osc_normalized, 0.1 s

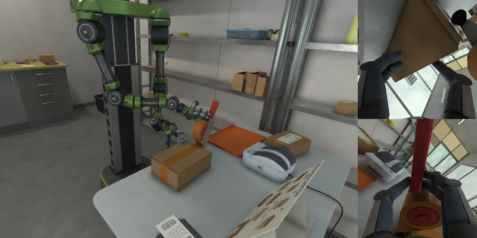R 606 214 239, 97 26 3, 15 -64 75, 16, tips 0 -18 146, 12 17 146, -12 12 144. L 551 34 88, 88 -25 -40, 46 59 66, 60, tips 0 39 145, 12 -38 146, -12 -38 147. Base. Camera 1328 -575 666, -72 57 -39, 61 79 4

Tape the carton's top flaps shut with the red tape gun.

[-0.012, 0.040, 0.006, 0.020, 0.000, 0.000, 0.98, 0.000, 0.000, 0.000, 0.000, 0.000, 0.000, 0.000, 0.000, 0.000, 0.001, 0.000, 0.018, 0.000, 0.000, 0.000, 0.30, 0.000, 0.000, 0.000, 0.000, 0.000, 0.000, 0.000, 0.000, 0.000, 0.000, 0.000, 0.000]
